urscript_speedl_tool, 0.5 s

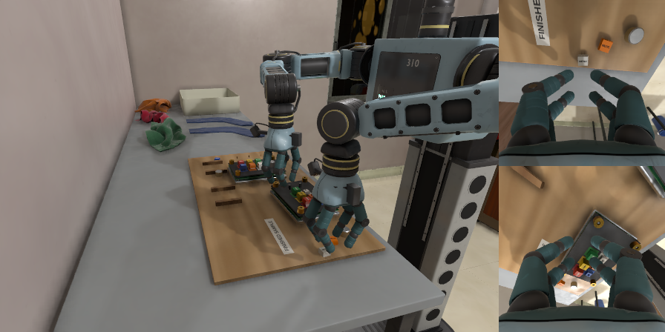R 83 319 671, 5 100 -4, 62 0 78, 23, tips 19 -19 131, 19 20 132, -19 19 131, -19 -19 131. L 157 337 446, 2 100 -6, 94 0 34, 22, tips 19 19 131, 19 -19 131, -19 -19 131, -19 19 131. Base. Camera 403, 0 39 92, 100 0 0

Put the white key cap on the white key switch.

speedl(in_tool([0.203, 0.119, -0.014, -0.09, 0.00, -1.30]), a=5) # right
rq_move(204) # right
set_thumb([0.000, 0.000, 0.000]) # right
set_index([0.000, -0.002, -0.002]) # right
set_middle([0.000, 0.000, 0.000]) # right
set_ring([0.000, 0.000, 0.000]) # right
speedl(in_tool([0.004, 0.002, 0.027, 0.00, 0.00, -0.01]), a=5) # left
rq_move(205) # left
set_thumb([0.000, 0.000, 0.000]) # left
set_index([0.000, 0.000, 0.000]) # left
set_middle([0.000, 0.000, 0.000]) # left
set_ring([0.000, 0.000, 0.000]) # left
set_base([0.000, 0.000, 0.000])
